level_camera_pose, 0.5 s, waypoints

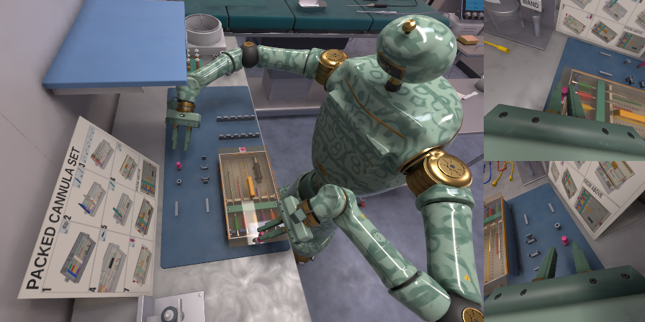R -160 646 500, -8 65 -76, -99 0 11, 30. L 114 620 195, -75 64 -18, -24 0 97, 11. Base. Camera 727, 7 82 57, 100 -9 0
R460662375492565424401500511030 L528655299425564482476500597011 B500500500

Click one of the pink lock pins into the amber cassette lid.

L528659299426565482476500597000
